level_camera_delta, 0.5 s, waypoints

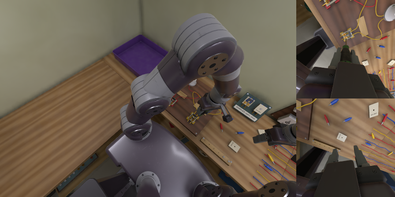R 517 571 94, 1 100 0, 99 -1 -17, 52. L 279 578 241, 1 100 1, 99 -1 13, 30. Base. Camera 743, 0 88 48, 100 0 0

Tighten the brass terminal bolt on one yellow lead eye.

R500500500 L495502503500632502491 B500500500
